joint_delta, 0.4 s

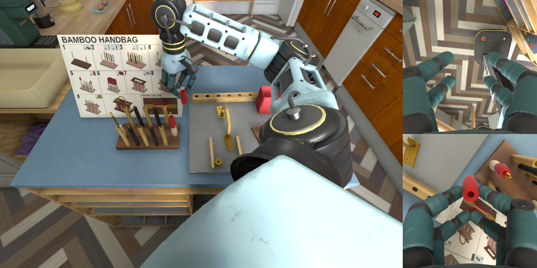R joints 55 69 -41 106 -97 108 130, 442 -365 183, -1 0 -100, 18 98 0, 15, tips 18 -15 131, 19 16 131, -19 6 128, -19 -6 128. L joints 155 67 -118 116 -54 109 -41, 343 278 370, 0 0 -100, 0 -100 0, 40, tips 19 28 131, 19 -28 131, -19 -28 131, -19 28 131. Torso joints 757. Base. Head -51 54. Camera 99 -58 567, 37 -45 -81, -77 -63 0

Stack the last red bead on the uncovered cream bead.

R761251246299494483353485t500509496i500484494m500494498r500506498 L503498502495504504499501t500499500i500501500m500501500r500499500 T496 B500500500
